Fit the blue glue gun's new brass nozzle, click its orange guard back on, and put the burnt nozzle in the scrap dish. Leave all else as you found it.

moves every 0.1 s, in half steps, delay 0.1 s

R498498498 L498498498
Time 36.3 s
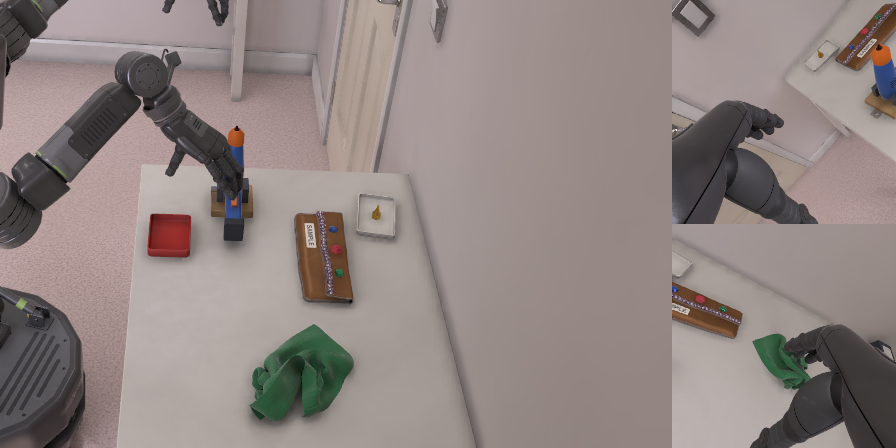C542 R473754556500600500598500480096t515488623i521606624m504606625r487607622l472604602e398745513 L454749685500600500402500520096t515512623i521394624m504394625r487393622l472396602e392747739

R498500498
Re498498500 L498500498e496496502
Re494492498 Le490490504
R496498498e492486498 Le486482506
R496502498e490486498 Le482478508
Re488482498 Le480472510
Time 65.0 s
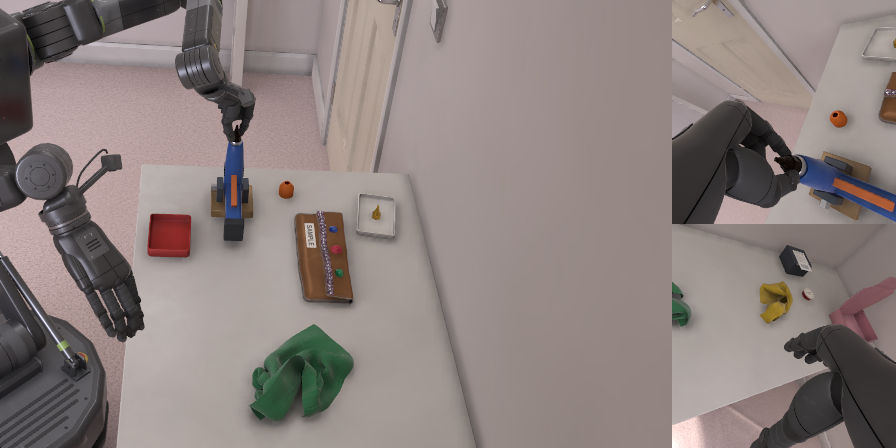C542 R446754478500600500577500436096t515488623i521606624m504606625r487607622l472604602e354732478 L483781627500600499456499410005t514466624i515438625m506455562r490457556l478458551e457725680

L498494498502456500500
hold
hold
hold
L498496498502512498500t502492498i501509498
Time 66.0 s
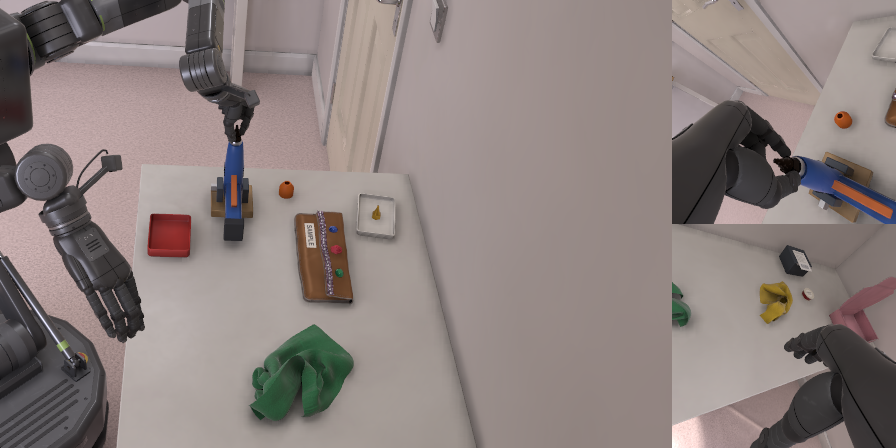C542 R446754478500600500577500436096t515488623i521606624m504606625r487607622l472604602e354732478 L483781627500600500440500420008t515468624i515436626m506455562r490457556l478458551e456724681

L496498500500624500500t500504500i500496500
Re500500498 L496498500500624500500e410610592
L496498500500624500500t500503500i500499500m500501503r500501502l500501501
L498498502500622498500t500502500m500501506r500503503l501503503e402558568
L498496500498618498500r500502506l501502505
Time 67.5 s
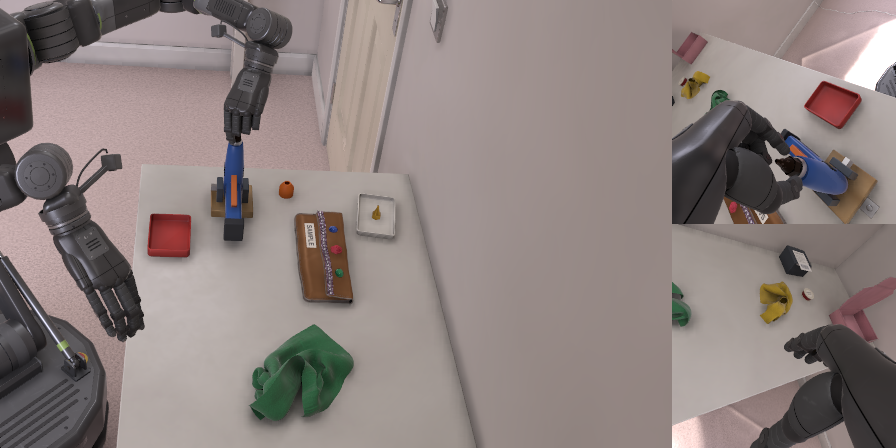C542 R446754479500600500577500436096t515488623i521606624m504606625r487607622l472604602e354732477 L483781627500600500542500591014t515473624i515432625m506457574r490460566l479461559e440742701

Re502502500 L496498498500628500500e576452418
L498498498500628500500
L498496500500626500500e556454418
L496498500502626498500
L496498500502624498500e534460434
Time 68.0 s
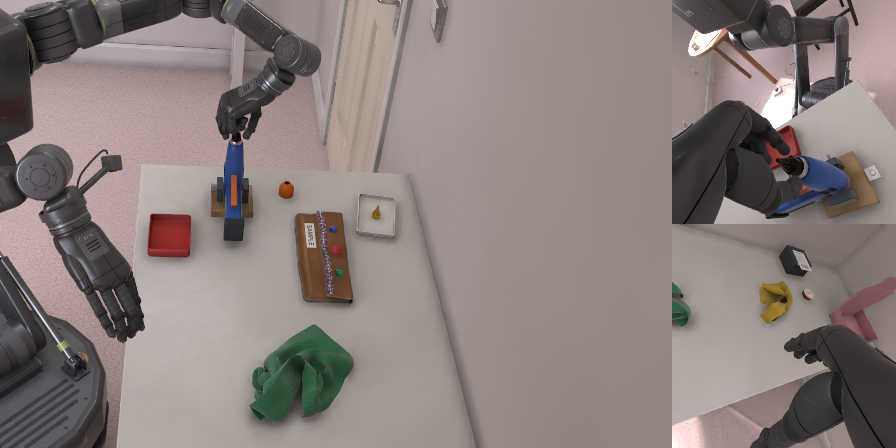C542 R446754478500600500577500436096t515488623i521606624m504606625r487607622l472604602e354732477 L483781627499600499600501509014t515473624i515432625m506456574r490460566l479461559e457732683

L498498500500626498500e522444442
L498496500500626500500e512438452
L498496500500614500500e504448466
L496496500502572500500
hold
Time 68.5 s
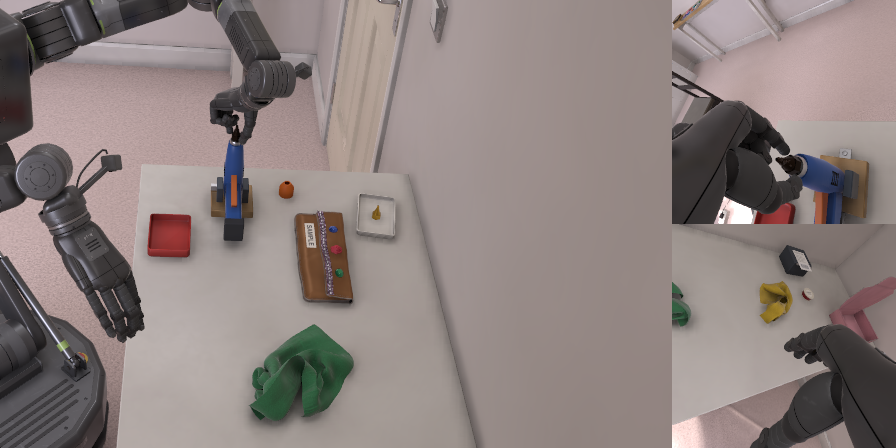C542 R446754478500600500577500436096t515488623i521606624m504606625r487607622l472604602e354732478 L483781627500600500562500422014t515473624i515432625m506456574r490460566l479461559e461720671

L498498500500504500500
hold
hold
Li500501500
L496498500500498500500t500496500i500505500
Li500505500
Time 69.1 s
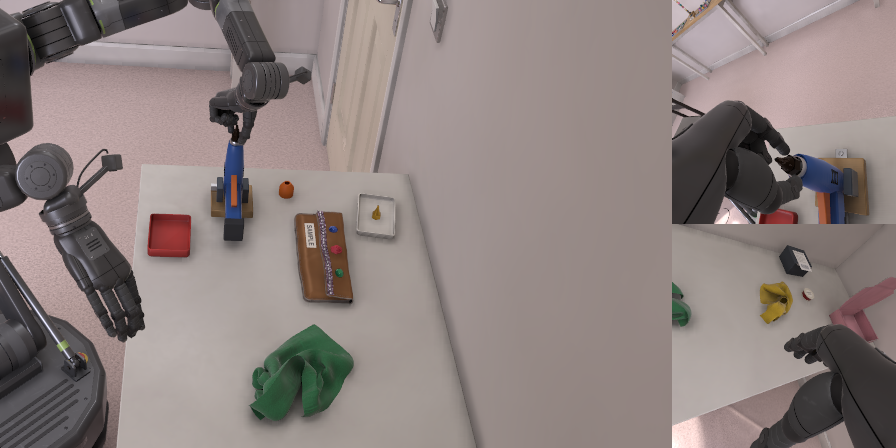C542 R446754478500600500577500436096t515488623i521606624m504606625r487607622l472604602e354732478 L483781627500600500558500419014t515473624i515433626m506456574r490460566l479461559e461719670

L496498500500494500500i500506500
L496498500500484500500t500497500i500506500
L498498500500468500500t500497501i500501500
L498498500500446500500t500497500
L498498500500424500500t501498499i501507498e496506512
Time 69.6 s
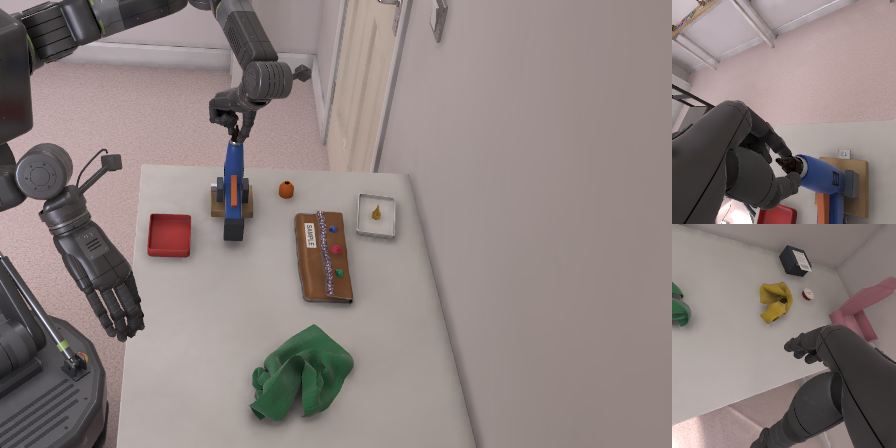C542 R446754478500600500577500436096t515488623i521606624m504606625r487607622l472604602e354732478 L483781627500600500569500428007t514469625i515438626m506456574r490460566l479461559e461720671

L496498500500400498500t501493498i502513497m500500497r500500498l500500498
L498496500500384498500t502488496i503517495r500500497
L498496500500376500500t502487496i503517494m500500497r500500497l501500497e476550562
L498496500498376500500m500500497r500500497
L498498500500374500500m500500497r500500497l501499497
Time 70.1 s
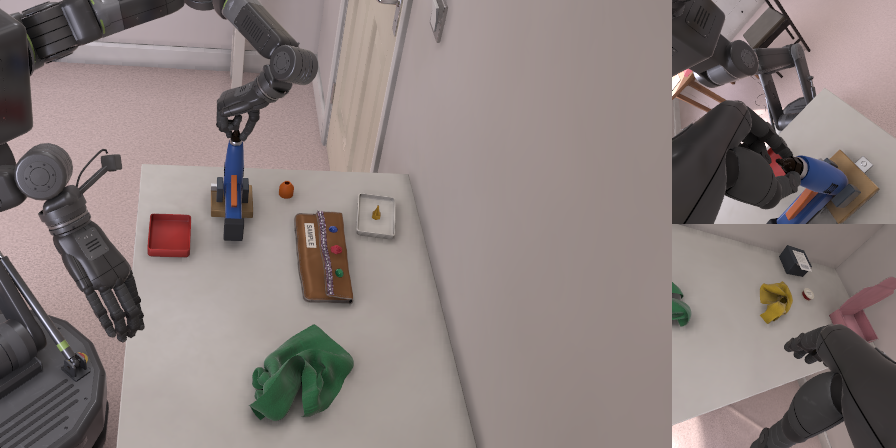C542 R446754478500600500577500436096t515488623i521606624m504606625r487607622l472604602e354732478 L483781627500600500600500496005t514468624i516440626m507456572r490460563l479461557e458725678

L498496500500374498500i502515495m500500497r500500497
L498496500500374498500t503487496m500500497r500500497l500500498
L498496502498376498500m500500497r500499497l500500498
L496496502500376500500
L496496502500376500500m500500497r500499498l500499498
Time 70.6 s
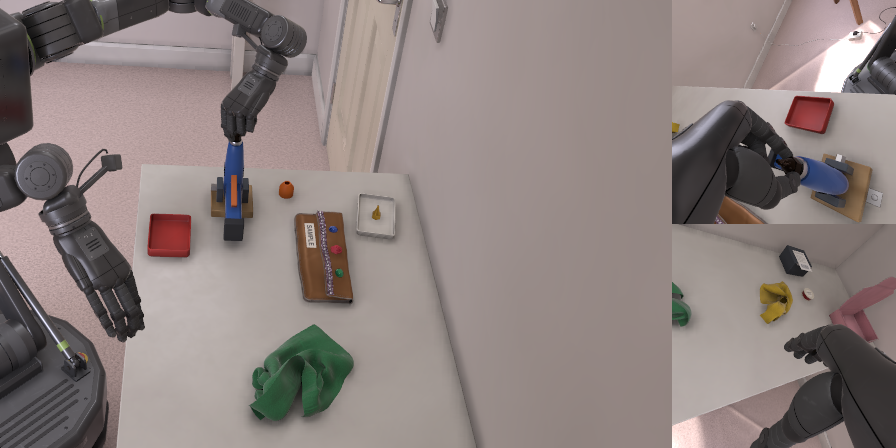C542 R446754478500600500577500436096t515488623i521606624m504606625r487607622l472604602e354732478 L483781627500600501554500584005t514468624i516440626m507456567r490460559l479460553e445740697

L496496500500376498500
L494496500500378496500
L494496500500382498500t504487496m500499498r499499499l500499499e448530526
L494496500500388498500
L494496500502390498500e490506504
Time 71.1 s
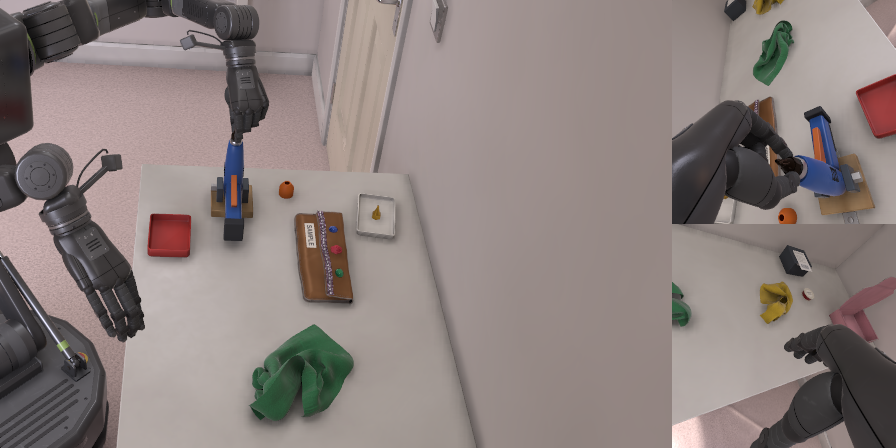C542 R446754479500600500577500436096t515488623i521606624m504606625r487607622l472604602e354732477 L483781627499600500458500591005t514468624i516440626m507456563r490459557l478459551e428751708

L494496498502390498500
L494496498502390498500
L494496498502386498500
L494496498502380498500
L496496496502376500500
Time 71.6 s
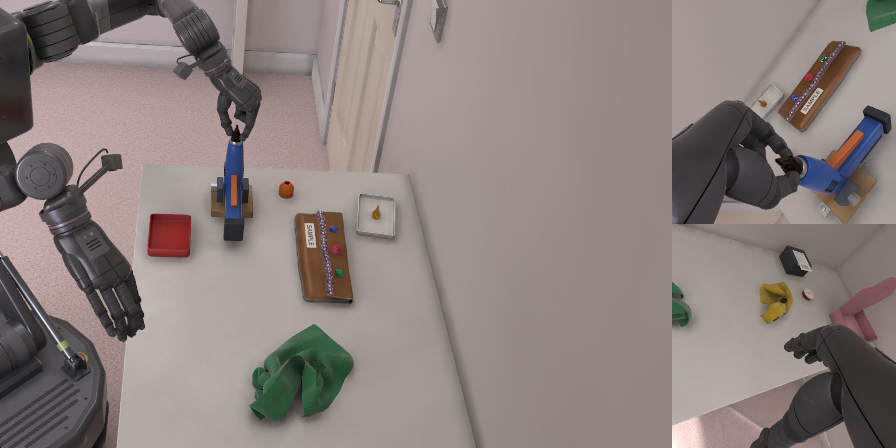C542 R446754479500600500577500436096t515488623i521606624m504606625r487607622l472604602e354732478 L483781627499600499401499513005t515468624i516440626m507455562r490458556l478458551e437745704

L496496496502376500500
Re500500500 L496496496502376500500e592430402
L496498494504376500500e578422398
L496496496504376500500e558408402
L496494496504388500500e538418420
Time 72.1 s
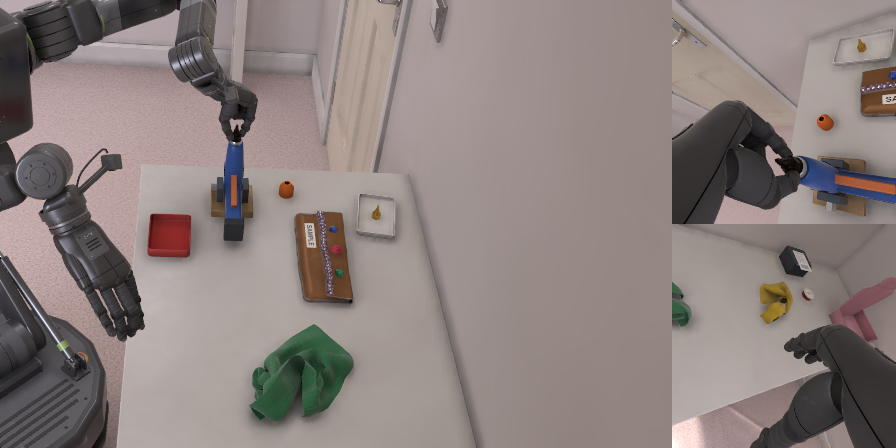C542 R446754479500600500577500436096t515488623i521606624m504606625r487607622l472604602e354732478 L483781627499600499430498428005t514467624i516439626m507455562r490458556l478458551e454732687

L498494498502428498500
hold
L498496498500496500500
hold
Lt504489497i502514495r500499500
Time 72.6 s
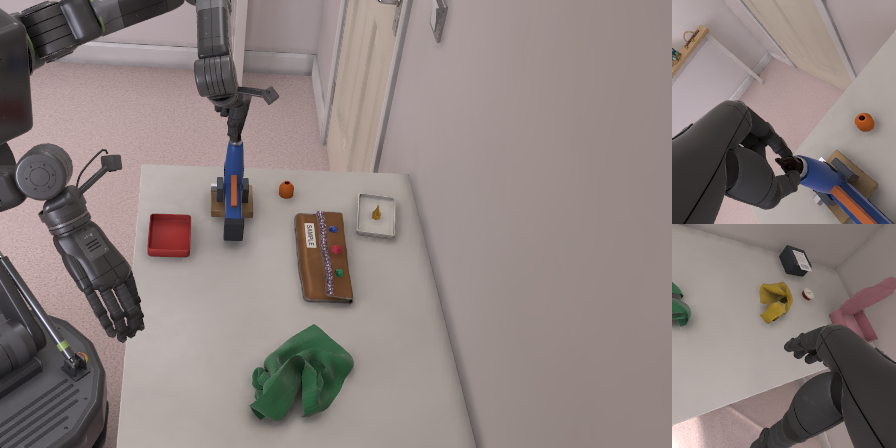C542 R446754479500600500577500436096t515488623i521606624m504606625r487607622l472604602e354732478 L483781627500600500476500403005t515467624i516439626m507455562r490458556l478458551e459721676

L498496496500510500500t502495499i501507498
L498496496500522500500t499500500i500499500r500501500
L498496498500548500500t500501500r500501500
L498496498500574500500t500502500i500499500e476518544
L496496500500598500500t500503500i500499500
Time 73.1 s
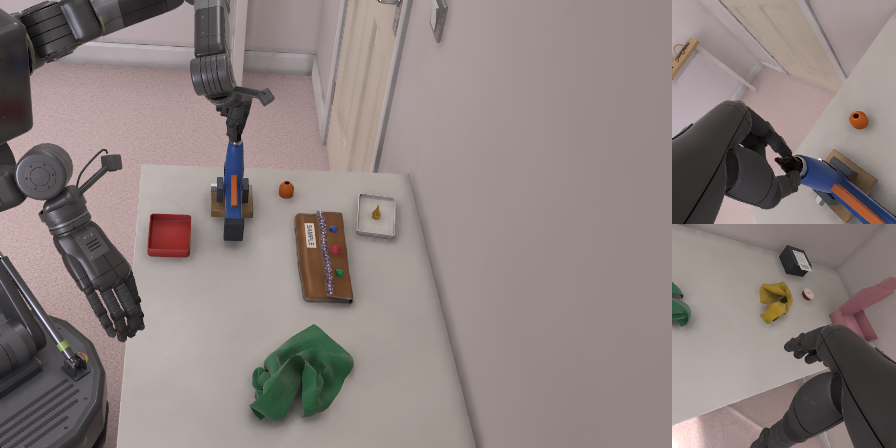C542 R446754478500600500577500436096t515488623i521606624m504606625r487607622l472604602e354732478 L483781627499600500457500410008t515468624i516437626m507455562r490458556l478458551e456723681

L496498498500614498500t500504500i500497500
L496498500500622498500t500505500i500494499m500501505r500500503l500501504
L496498500500626498500t500503500i499495498m500501504r500501504l500501503e416612594
L498496500500626500500i499498499m500500506r500501507l501502505
L498498502500624498500i500501500m500500506l500500503e402570568
